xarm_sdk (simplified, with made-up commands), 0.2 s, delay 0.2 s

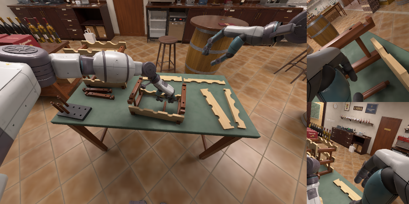R 694 -216 363, 12 45 -88, 83 44 34, 43, tips 21 26 153, 30 90 155, 5 90 154. L 671 -38 53, -1 -4 -100, 13 99 -4, 17, tips 24 -32 133, 26 -84 136, 9 -54 93. Base. Head 5 50. Camera 212 6 591, 64 5 -77, 8 -100 0
right.set_servo_cartesian([693.8, -216.0, 362.9, 159.0, -19.0, 124.8])
right.set_gripper_position(308)
right.move_thumb(21.0, 26.3, 153.2)
right.move_index(29.8, 89.9, 155.0)
right.move_middle(5.4, 89.8, 154.5)
left.set_servo_cartesian([670.8, -38.3, 52.6, -177.5, 0.0, 172.3])
left.set_gripper_position(121)
left.move_thumb(24.2, -31.8, 133.3)
left.move_index(25.6, -83.8, 135.7)
left.move_middle(8.5, -54.5, 93.0)
base.move(0.0, 0.0, 0.0)
head.move(4.8, 50.1)

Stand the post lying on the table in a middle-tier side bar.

right.set_servo_cartesian([691.7, -222.0, 389.0, 158.0, -20.9, 121.0])
right.set_gripper_position(311)
right.move_thumb(21.2, 25.6, 153.2)
right.move_middle(5.5, 89.8, 154.4)
left.set_servo_cartesian([671.2, -38.7, 47.4, -177.5, 0.1, 172.3])
left.set_gripper_position(118)
left.move_thumb(24.2, -32.0, 133.3)
left.move_index(25.6, -83.7, 135.7)
left.move_middle(8.5, -54.5, 92.5)
base.move(-0.1, -0.1, 0.0)
head.move(4.7, 50.0)
